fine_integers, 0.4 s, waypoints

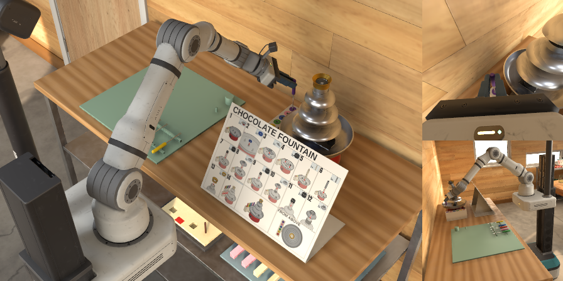R 798 16 194, 61 -56 -56, -68 -73 0, 11. Base. Camera -453 -906 1384, 50 53 -68, 71 -71 -3
79807,1638,19353,23379,-9239,12360,1052,0,0,0

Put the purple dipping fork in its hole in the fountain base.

79853,1642,18381,23388,-9241,12355,0,0,1,-1
